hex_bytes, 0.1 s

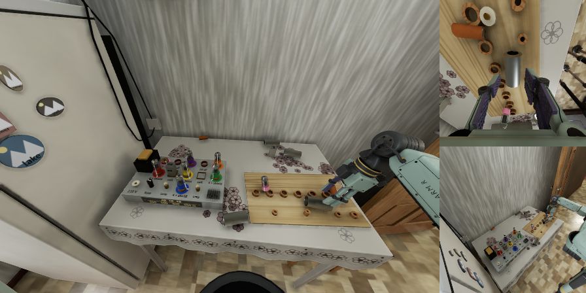R 404 473 317, -22 97 6, -25 0 -97, 48. Base. Head 20 38. Camera 566, 0 62 79, 100 0 0

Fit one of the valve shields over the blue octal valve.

8147F98168107057FA99B800800800800800
